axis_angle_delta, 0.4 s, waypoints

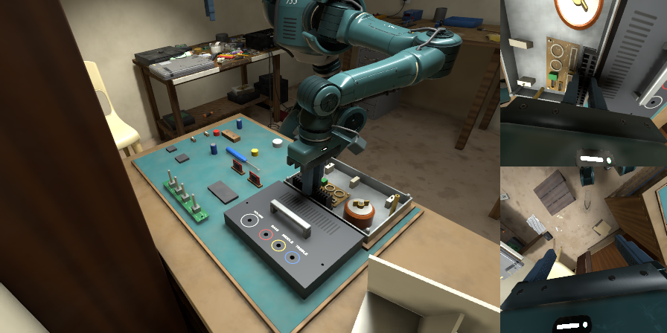R 357 -215 307, 0 0 -100, 0 100 0, 110. L 273 602 60, 0 0 -100, 91 41 0, 19. Base. Camera 501 1058 477, -16 -80 -58, -97 24 -6

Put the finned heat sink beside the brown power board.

right position: 0.0 0.0 0.0
left position: 0.0 0.0 -0.2; rotation: -0.98 0.21 0.00 0.5; gripper: 3.4
base: 0.0 0.0 0.0
